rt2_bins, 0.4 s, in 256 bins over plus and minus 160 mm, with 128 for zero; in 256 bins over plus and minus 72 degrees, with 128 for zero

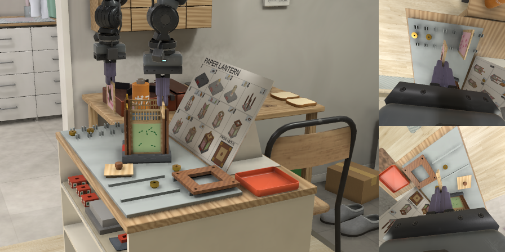R 338 -181 1003, 0 0 -100, -94 33 0, 4. L 342 264 959, 0 0 -100, 100 -7 0, 4. Base. Camera -182 -1397 1362, 42 85 -31, 90 -44 2

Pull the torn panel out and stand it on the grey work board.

0 128 128 128 128 128 128 255 130 155 91 128 128 134 254 128 128 128
